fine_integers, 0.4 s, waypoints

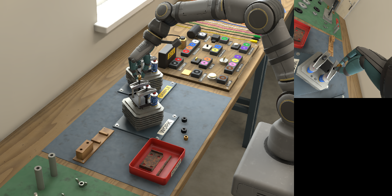R 562 -3 167, 0 0 -100, 58 81 0, 2, tips 13 28 104, 13 49 105, 5 37 53. Base. Camera 9 1082 887, 36 -75 -55, -90 -44 2
56154,-278,16738,9652,29886,-3,215,1285,2830,10419,1323,4912,10524,541,3698,5340,0,0,0

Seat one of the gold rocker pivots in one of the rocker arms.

56155,-271,15644,9658,29893,-2,0,1372,3718,10172,1461,4008,10227,535,3696,5325,-3,-10,-3
